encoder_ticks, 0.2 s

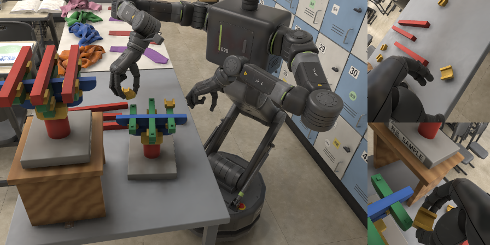R joints 104 34 -89 101 64 -80 87, 558 -95 1030, 5 20 -98, 97 -24 0, 29, tips 15 23 124, 24 67 126, 6 67 125, -10 43 56, -22 41 51. L joints 80 42 -83 139 62 -65 34, 302 28 913, 0 0 -100, -42 91 0, 58, tips 15 -10 124, 24 -83 126, 6 -83 125, -10 -40 66, -21 -39 59. Torso joints 260. Base. Camera 1124 593 1571, -63 -50 -60, -65 76 5
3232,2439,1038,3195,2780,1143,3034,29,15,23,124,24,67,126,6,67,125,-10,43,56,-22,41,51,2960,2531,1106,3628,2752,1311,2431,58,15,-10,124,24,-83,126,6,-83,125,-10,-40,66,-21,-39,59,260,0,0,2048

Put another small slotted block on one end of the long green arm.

3255,2293,1034,3075,2776,1070,3134,14,16,39,121,23,59,124,6,60,123,-10,43,56,-21,41,51,2961,2531,1107,3629,2753,1311,2432,58,15,-11,124,24,-83,126,6,-84,125,-10,-40,66,-21,-39,59,260,0,0,2048
